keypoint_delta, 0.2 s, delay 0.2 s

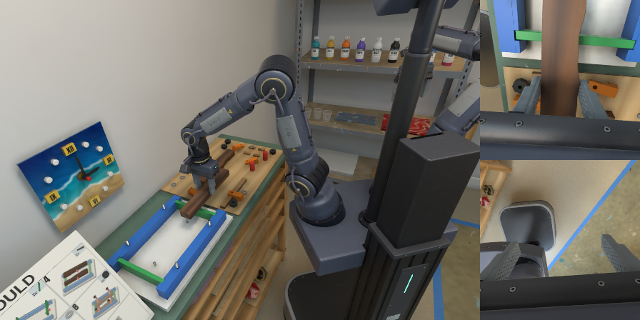R 629 455 1048, 0 100 0, 98 0 20, 110. L -167 624 758, 0 100 0, -88 0 47, 48. Base. Camera 1591, -4 56 83, 100 7 0

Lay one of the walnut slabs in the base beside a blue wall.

R500500500 L464484404510501495492501506 B500500500
